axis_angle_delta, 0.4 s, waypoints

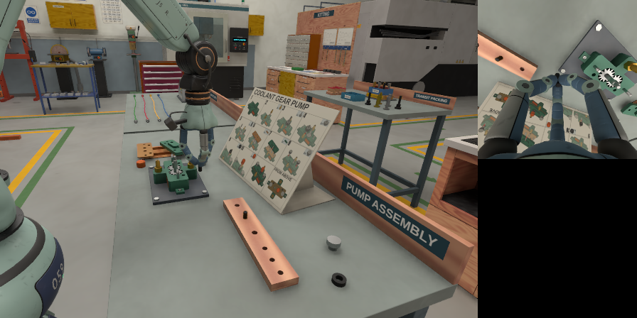R 395 125 128, 0 -1 -100, -9 100 -1, 4, tips 0 -8 147, 9 5 146, -9 6 146. Base. Camera 263 -536 409, 32 87 -38, 94 -33 2

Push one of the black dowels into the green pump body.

position: -2.7 8.5 -1.5; rotation: 0.12 0.02 0.99 4.9; gripper: 0.0; thumb: 0.0 1.3 -0.7; index: -1.5 -1.0 -1.0; middle: 1.6 -1.0 -1.0
base: 0.0 0.0 0.0
